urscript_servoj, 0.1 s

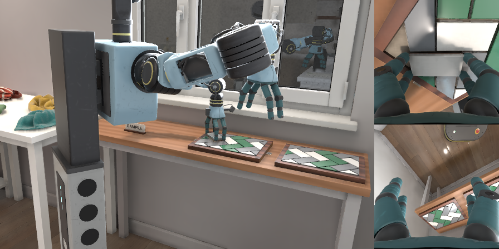R joints -10 106 28 126 113 -95 -47, 353 -312 274, 0 0 -100, 0 100 0, 112, tips 19 -66 131, 19 66 131, -19 66 131, -19 -66 131. L joints 86 28 -106 78 -88 71 -54, 534 129 39, 0 -3 -100, -23 -97 3, 87, tips 19 51 131, 19 -52 131, -19 -52 131, -19 51 131. Torso joints 690. Base. Camera -346 -1018 506, 51 81 -28, 85 -53 3
servoj([-0.1730, 1.8450, 0.4946, 2.2040, 1.9743, -1.6531, -0.8285]) # right
rq_move(0) # right
set_thumb([0.019, -0.066, 0.131]) # right
set_index([0.019, 0.066, 0.131]) # right
set_middle([-0.019, 0.066, 0.131]) # right
set_ring([-0.019, -0.066, 0.131]) # right
servoj([1.5021, 0.4898, -1.8433, 1.3529, -1.5423, 1.2319, -0.9374]) # left
rq_move(56) # left
set_thumb([0.019, 0.051, 0.131]) # left
set_index([0.019, -0.052, 0.131]) # left
set_middle([-0.019, -0.052, 0.131]) # left
set_ring([-0.019, 0.051, 0.131]) # left
set_torso([0.690])
set_base([0.000, 0.000, 0.0000])

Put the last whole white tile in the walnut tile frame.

servoj([1.5013, 0.4901, -1.8437, 1.3528, -1.5436, 1.2301, -0.9374]) # left
set_thumb([0.019, 0.053, 0.131]) # left
set_index([0.019, -0.053, 0.131]) # left
set_middle([-0.019, -0.053, 0.131]) # left
set_ring([-0.019, 0.053, 0.131]) # left
set_base([0.000, 0.000, 0.0001])
